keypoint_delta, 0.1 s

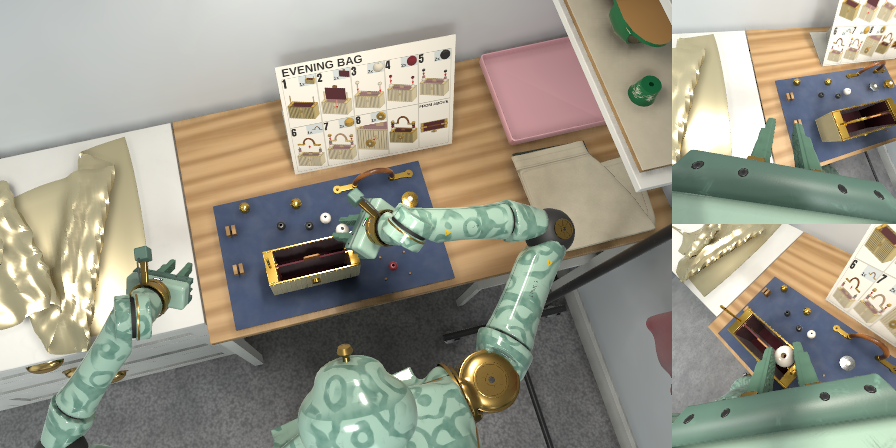R 15 1144 368, -56 80 24, 40 0 92, 26. L -314 1138 284, 13 78 61, 98 -1 -20, 24. Base. Camera 1386, 0 95 31, 100 0 0

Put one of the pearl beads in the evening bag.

R502507500507500522487500477 L501500500 B500500500
